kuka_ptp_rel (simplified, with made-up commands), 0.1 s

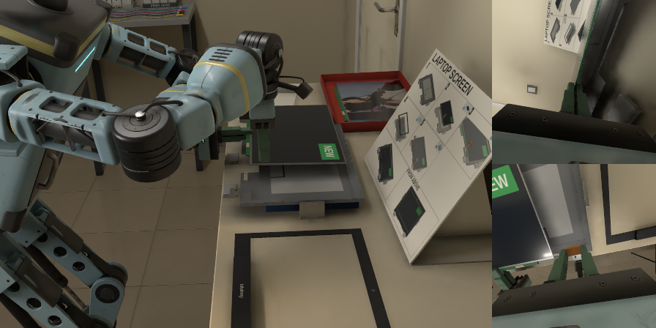R joints 110 32 -73 93 85 -103 59, 541 -165 131, 0 0 -100, 0 -100 0, 25. L joints 88 25 -106 120 -36 -101 10, 504 68 69, 100 -1 0, 0 -1 -100, 3. Torso joints 405. Base. Camera 539 -1260 657, -3 89 -45, 100 1 -5

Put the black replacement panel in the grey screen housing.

R: PTP_REL {A1 -0.05, A2 -0.01, A3 -0.03, A4 -0.03, A5 -0.03, A6 0.04, A7 -0.02}
R: GRIP(0.0)
L: PTP_REL {A1 -0.75, A2 -3.87, A3 0.64, A4 -3.65, A5 0.44, A6 -0.08, A7 -0.35}
L: GRIP(0.0)
